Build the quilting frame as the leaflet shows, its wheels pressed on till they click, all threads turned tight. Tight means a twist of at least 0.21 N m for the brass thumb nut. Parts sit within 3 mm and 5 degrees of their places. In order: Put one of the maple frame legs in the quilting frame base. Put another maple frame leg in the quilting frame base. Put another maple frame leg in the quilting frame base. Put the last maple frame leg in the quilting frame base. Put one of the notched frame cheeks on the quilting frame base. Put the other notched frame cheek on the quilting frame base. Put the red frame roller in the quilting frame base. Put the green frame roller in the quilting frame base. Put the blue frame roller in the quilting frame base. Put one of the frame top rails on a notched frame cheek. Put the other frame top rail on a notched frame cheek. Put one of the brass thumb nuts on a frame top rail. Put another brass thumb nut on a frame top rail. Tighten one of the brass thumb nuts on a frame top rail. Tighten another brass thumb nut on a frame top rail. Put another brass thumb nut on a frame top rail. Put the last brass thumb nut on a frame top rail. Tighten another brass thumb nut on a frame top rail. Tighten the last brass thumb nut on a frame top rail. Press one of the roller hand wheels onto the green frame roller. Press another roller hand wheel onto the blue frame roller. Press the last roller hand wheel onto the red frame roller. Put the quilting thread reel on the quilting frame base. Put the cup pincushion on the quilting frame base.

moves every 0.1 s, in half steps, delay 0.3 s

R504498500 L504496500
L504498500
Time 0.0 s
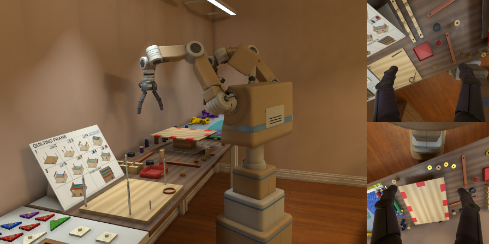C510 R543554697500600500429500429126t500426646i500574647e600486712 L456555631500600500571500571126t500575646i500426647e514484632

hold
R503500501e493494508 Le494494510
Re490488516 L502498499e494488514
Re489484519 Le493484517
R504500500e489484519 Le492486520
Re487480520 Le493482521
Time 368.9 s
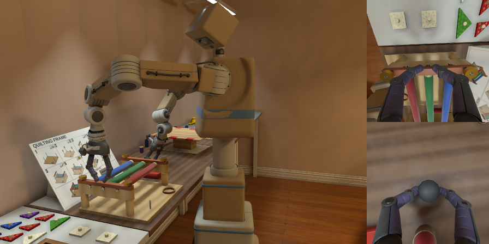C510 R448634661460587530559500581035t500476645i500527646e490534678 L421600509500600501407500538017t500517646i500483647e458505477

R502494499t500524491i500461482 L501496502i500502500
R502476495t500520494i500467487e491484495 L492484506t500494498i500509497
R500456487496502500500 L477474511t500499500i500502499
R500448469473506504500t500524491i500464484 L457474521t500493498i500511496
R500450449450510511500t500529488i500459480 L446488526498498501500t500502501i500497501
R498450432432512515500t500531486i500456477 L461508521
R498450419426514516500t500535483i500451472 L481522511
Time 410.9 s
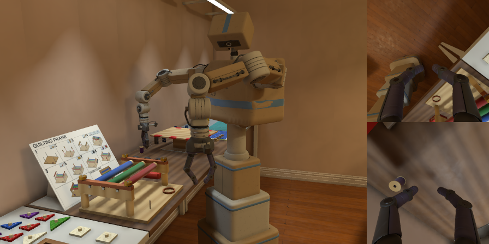C510 R435621706500600499533499405040t500471646i500528647e471518731 L511593480500600500403500474017t500517646i500483647e558505501

R488498530501518502500
R494496512501508502500
hold
hold
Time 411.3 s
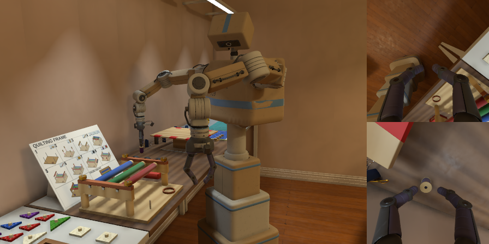C510 R428622721500600499502499400040t500471646i500528647e472520732 L511593480500600500403500474017t500517646i500483647e558505501

hold
hold
hold
R505496497
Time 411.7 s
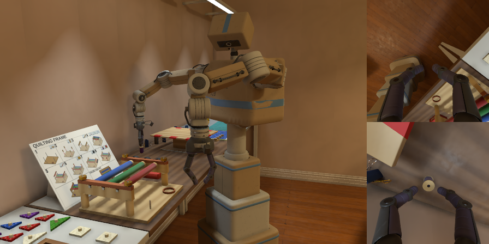C510 R427622722500600500500500400040t500471646i500528647e472520732 L511593480500600500403500474017t500517646i500483647e558505501

R505496496
hold
hold
hold
R503514501
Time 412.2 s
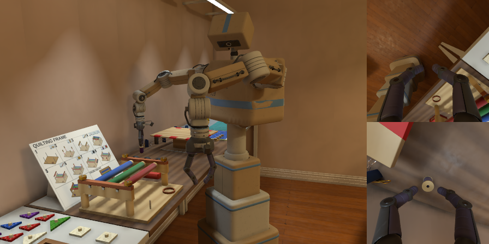C510 R427622722500600500500500400040t500471646i500528647e472520732 L511593480500600500403500474017t500517646i500483647e558505501

R503532501
R502536499
R502530499e484516477
R504516498
hold
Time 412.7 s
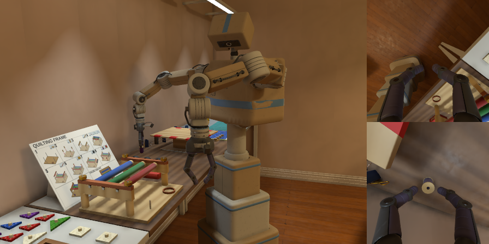C510 R427626722500600500500500400040t500471646i500528647e471522731 L511593480500600500403500474017t500517646i500483647e558505501

hold
hold
R503496501t500505500i500495500
hold
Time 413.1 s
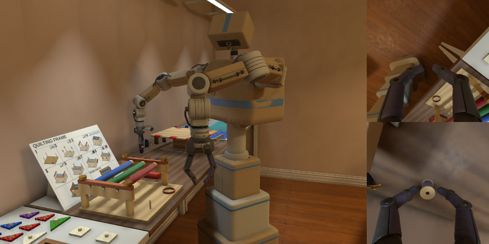C510 R427630722500600500500500400040t500471646i500528647e470524728 L511593480500600500403500474017t500517646i500483647e558504501

Ri500495500
Rt500505500i500495500
Rt500505500i500495500
Ri500495500
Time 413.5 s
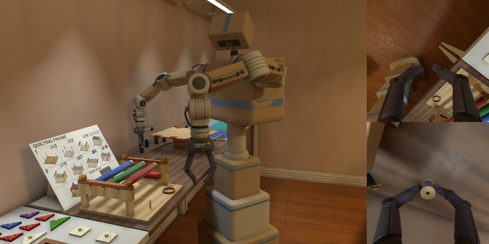C510 R427630722500600500500500400034t500474646i500525647e470524728 L511593480500600500403500474017t500517646i500483647e558504501

Rt500505500i500495500
Rt500501500i500499500
Rt500505498i500493497
Rt500509496i500485494
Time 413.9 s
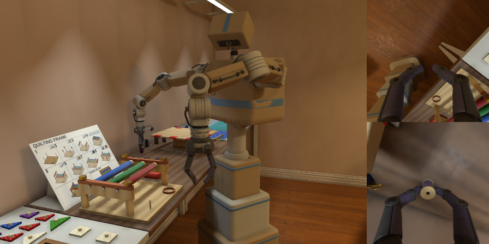C510 R427630722500600500500500400024t500480646i500520647e470524728 L511593480500600500403500474017t500517646i500483647e558504501

Rt500513495i500480492
Ri500482493
Ri500482493
hold
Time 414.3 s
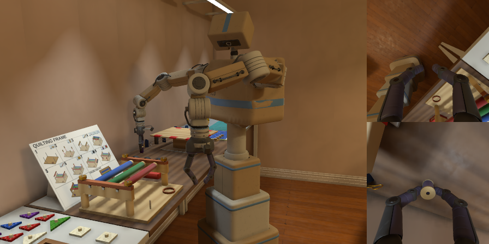C510 R427630722500600500500500400021t500481646i500519646e470524728 L511593480500600500403500474017t500517646i500483647e558504501

hold
R505476493
R509456482500498500500
R522448454500488500500
R535452421502476499500
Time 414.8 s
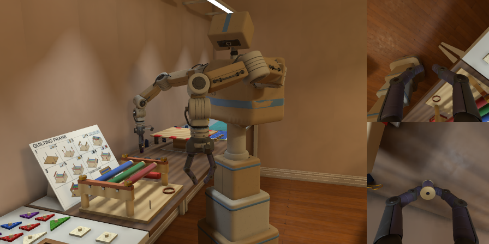C510 R427630722500600500500500400020t500482645i500518646e470524728 L511593480500600500403500474017t500517646i500483647e558504501

R545458400502470499500
R551462389500466500500
R550464387499466498500e478482468
R552464386499468498500
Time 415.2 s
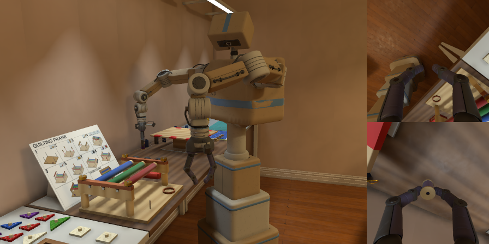C510 R432620710500600500512500401020t500482645i500518646e471519732 L511593480500600500403500474017t500517646i500483647e558504501

R551462384499468498500
R552464386499468498500
R552464386499466498500
R552464388499466498500e463480414
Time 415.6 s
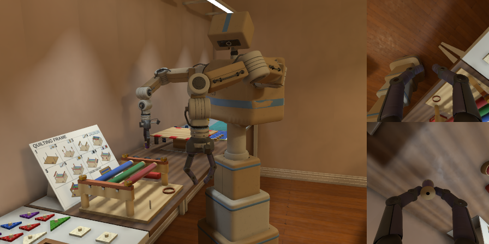C510 R443613687499600500534501406020t500482645i500518646e468516727 L511593479500600500403500474017t500517646i500483647e558504501

R552464388499468498500
R552462386499468498500
R553464385499468498500e480476390
R552464388500468500500e490464383
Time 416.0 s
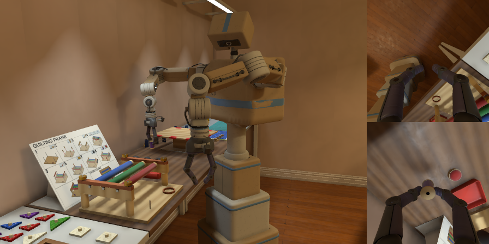C510 R453606663500600500556500417020t500482645i500518646e461513712 L511593479500600500403500474017t500517646i500483647e558504501

R550464387500466500500e503464377
R549464390499468498500e513470385
R552462386497468499500e526462383
R550464392498468501500e535464388
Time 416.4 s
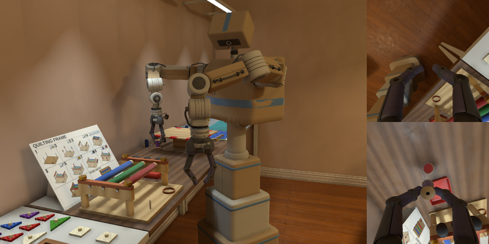C510 R463599640500600501573501432020t500482645i500518646e457507689 L511593479500600500403500474017t500517646i500483647e558504501

R547468400500470500500e538474399
R541472411499474498500e540482414
R531478436497480499500e530490443
R521482456498486501500
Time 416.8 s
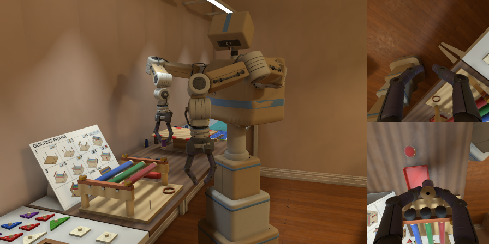C510 R474592616500600501587501451020t500482645i500518646e462499665 L511593479500600500403500474017t500517646i500483647e559504501

R512490479498492501500
hold
hold
hold
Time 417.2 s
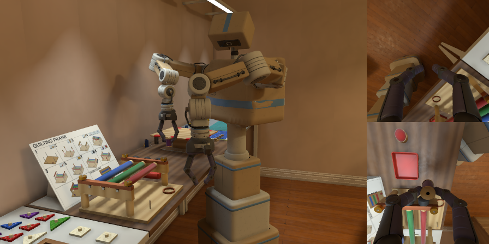C510 R479588603500600501593500463020t500482645i500518646e469496652 L511593479500600500403500474017t500517646i500483647e558504501

hold
hold
R499498507
hold
hold
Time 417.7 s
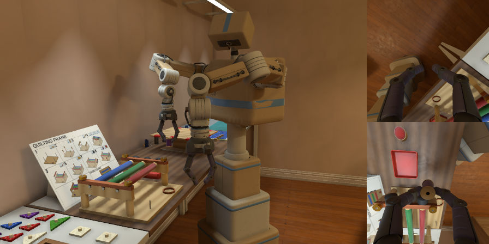C510 R479588602500600500593500463020t500482645i500518646e469496651 L511593479500600500403500474017t500517646i500483647e558504501

hold
B501501499
B504508496
B509518490
B516530483
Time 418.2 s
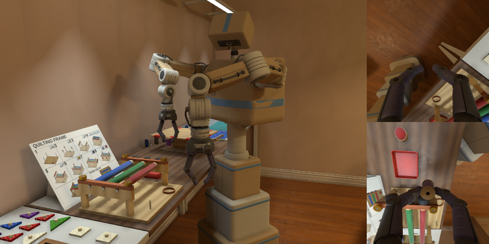C510 R479589603500600500593500463020t500482645i500518646e469496651 L511593479500600500403500474017t500517646i500483647e558504501

B522540477
B526549473
B529554470
R504496503 B532557468
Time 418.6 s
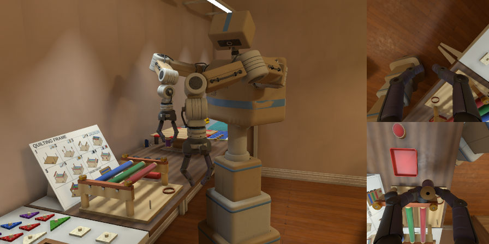C510 R478588599500600500592500461020t500482645i500518646e470496646 L508593474500600500403500477017t500517646i500483647e555504494

B532557468
B530555469
B527551471
B524544475
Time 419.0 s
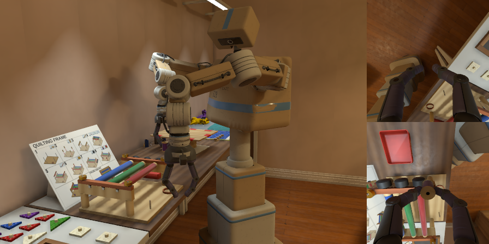C510 R475588580500600500588500453020t500482645i500518646e471496629 L494593454500600500401500485017t500517646i500483647e542504470

B519535480
B513524487
B507512494
B503508496
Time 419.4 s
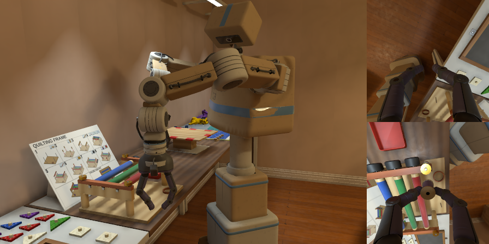C510 R471589564500600500584500446020t500482645i500518646e470496614 L478593436500600500400500494017t500517646i500483647e529504448

B503513493
B506526487
B510538481
B514549475
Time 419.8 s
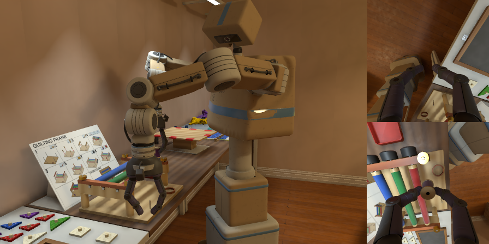C510 R469589559500600500583500444020t500482645i500518646e470496609 L473593431500600500400500496017t500517646i500483647e524504441

B516556471
B517561468
B518563468
B518563468
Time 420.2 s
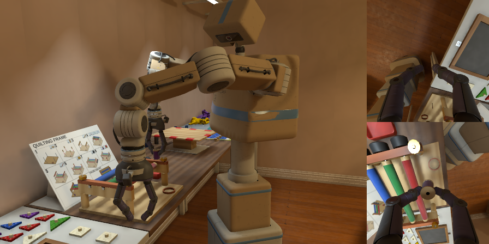C510 R469589549500600500580500440020t500482645i500518646e472496597 L467593421500600500400500501017t500517646i500483647e517505429

B517559470
B515553473
B513545477
B509533483
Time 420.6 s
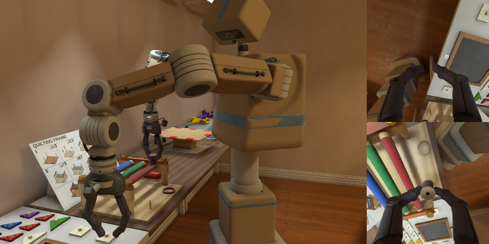C510 R467588530500600500574500432020t500482645i500518646e475496579 L453593403500600500401500510017t500517646i500483647e504504407

B505521489
hold
hold
hold
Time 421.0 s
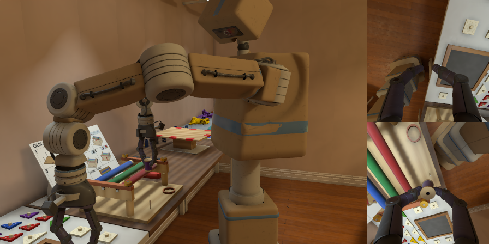C510 R464589517500600500569500428020t500482645i500518646e475496566 L441594391500600500401500517017t500517646i500483647e493504391

hold
hold
hold
hold
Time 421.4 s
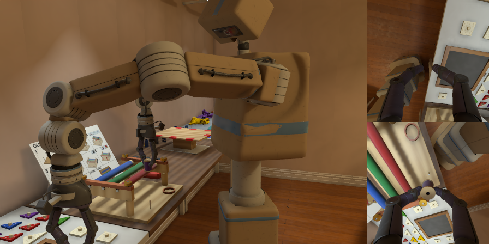C510 R464588516500600500568500427020t500482645i500518646e475496564 L440593391500600500402500518017t500517646i500483647e492504389

hold
R504514503500504500500
R503536501500508500500
R504560500500512500500
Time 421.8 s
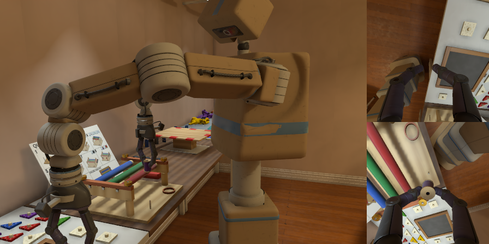C510 R464589515500600500568500427020t500482645i500518646e475496563 L440593390500600500402500518017t500517646i500483647e492504389

R504574500500516500500
R504582500500516500500
R504582500498516501500
R505566502499512503500
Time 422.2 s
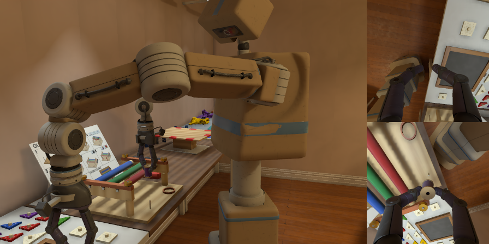C510 R464596515500600500565500424020t500482645i500518646e474502562 L440593390500600500402500518017t500517646i500483647e492504389

R505546502499508503500
R503522501
hold
hold
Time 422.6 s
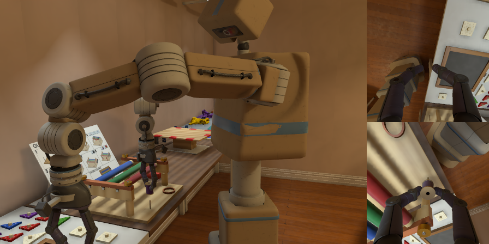C510 R464612515500600500556500417020t500482645i500518646e474514560 L440593390500600500402500518017t500517646i500483647e492504389

hold
hold
R504502503
R504506503
R504510503
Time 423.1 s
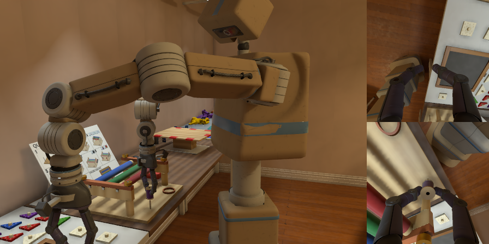C510 R464615515500600500555500416020t500482645i500518646e474516559 L440593390500600500402500518017t500517646i500483647e492504389

R504510503498500501500
R504510503
R502508504
hold
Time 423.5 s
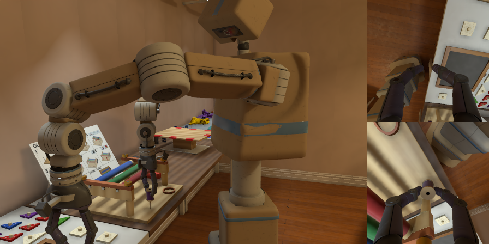C510 R465617515500600500555500416020t500482645i500518646e474518559 L440593390500600500402500518017t500517646i500483647e492504389

hold
hold
hold
R503512501501500497500
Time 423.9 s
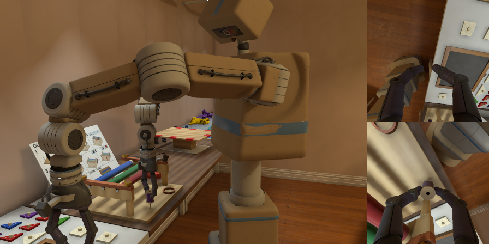C510 R464619515499600500555500416020t500482645i500518646e474519560 L440593390500600500402500518017t500517646i500483647e492504389

R503526501
R503532501
R502528504500500500500
R502516504
R504504503
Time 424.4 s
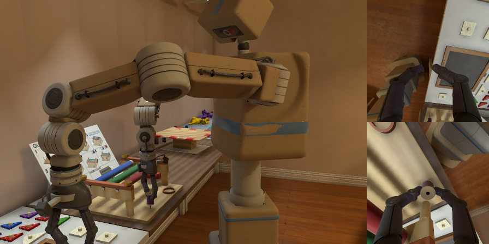C510 R465622515501600500555500416020t500482645i500518646e474521558 L440593390500600500402500518017t500517646i500483647e492504389

hold
R504498503
Rt500510497i500487496
Rt500503499i500495499
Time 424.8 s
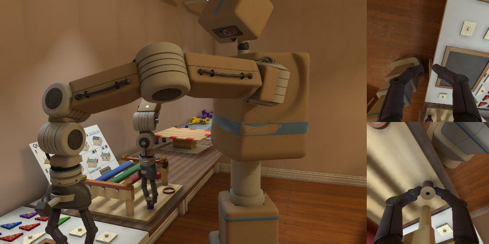C510 R464626515501600500555500416020t500482645i500518646e475524557 L440593390500600500402500518017t500517646i500483647e492504389

Rt500499500i500501500
Rt500497500i500503500
Rt500495500i500505500
Rt500492500i500508500
hold
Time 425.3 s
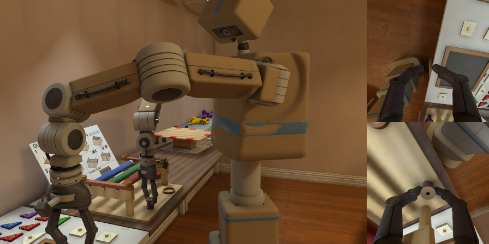C510 R464626515501600500555500416022t500481646i500519646e475524558 L440593390500600500402500518017t500517646i500483647e492504389

Ri500504500
hold
hold
R501474502t500494500i500507500e497476495
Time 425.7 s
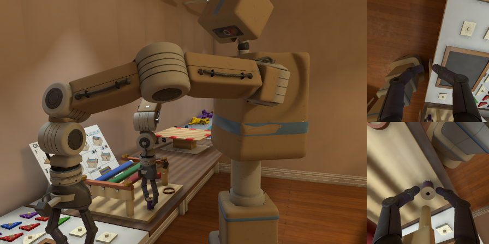C510 R465626515501600500555500416036t500473646i500526646e475524558 L440593390500600500402500518017t500517646i500483647e492504389

R503450505t500492500i500508500e495460507
R503422521500506500500
R503410543500514500500i500504500
R502410572500526500500 L504496503
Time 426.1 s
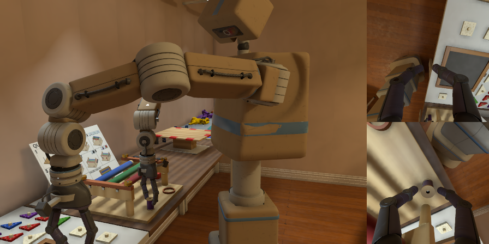C510 R464623515501600500555500416044t500469646i500530647e475523557 L440593390500600500402500518017t500517646i500483647e492504389

R504418600500536500500
R505436615501542497500
R505452624501546497500e523466616
R505462631502550499500e534472621
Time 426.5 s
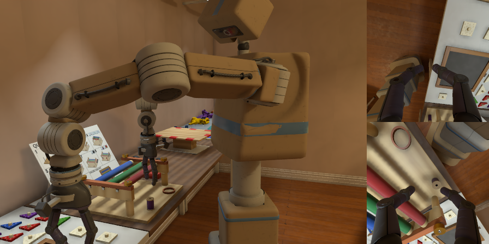C510 R465606526500600500543500410054t500464646i500535646e473511569 L440593390500600500402500518017t500517646i500483647e492504389

R505470635502552499500e545478616
R506480632502550499500
R506486632500548500500
R505496635500548500500
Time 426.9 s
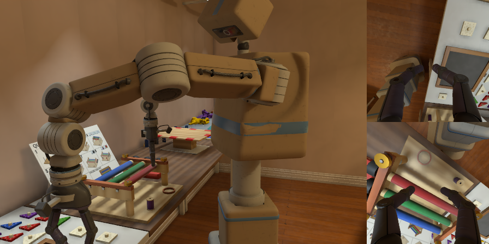C510 R465596551500600500511500401054t500464646i500535646e478503594 L440593390500600500402500518017t500517646i500483647e492504389

R505504633502548499500
R504512632502550499500
R505518631502550499500
R506532626503546501500e554518543
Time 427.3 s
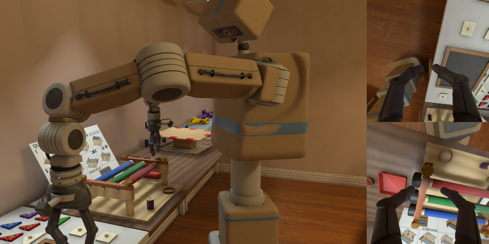C510 R466595579500600499476499403054t500464646i500535646e491503618 L440593390500600500402500518017t500517646i500483647e492504389

R505544620503544501500
R505552615503544501500
R504560614503544501500
R504562614501542502500
